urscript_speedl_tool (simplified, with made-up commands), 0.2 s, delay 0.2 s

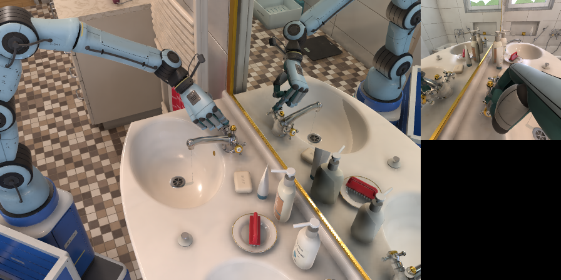R 47 883 972, 58 81 11, 31 -9 -95, 0, tips 25 52 96, 20 59 149, 7 52 88, -12 48 79, -26 46 71. Camera 1822, 0 71 71, 100 0 0

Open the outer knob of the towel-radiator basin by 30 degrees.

speedl(in_tool([0.000, 0.000, 0.000, 0.00, 0.00, 0.00]), a=5)
rq_move(255)
set_thumb([0.000, 0.000, 0.000])
set_index([0.002, -0.005, -0.003])
set_middle([0.000, 0.000, 0.000])
set_ring([0.000, 0.000, 0.000])
set_little([0.000, 0.000, 0.000])
